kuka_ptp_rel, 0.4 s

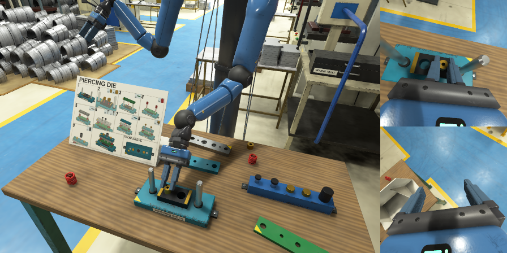R joints 59 10 132 32 -103 152, 403 -530 366, 70 -16 -70, -23 -97 0, 94. L joints -5 7 77 -32 -42 -136, 628 251 78, 70 30 -65, 39 -92 -1, 21. Torso joints 845. Base. Camera 960 608 650, -63 -52 -57, -65 76 3

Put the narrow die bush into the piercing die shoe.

R: PTP_REL {A1 0.06, A2 0.02, A3 -0.03, A4 0.05, A5 -0.01, A6 -0.03}
L: PTP_REL {A1 -0.06, A2 0.14, A3 -1.25, A4 -0.74, A5 0.97, A6 1.03}
L: GRIP(32.6)
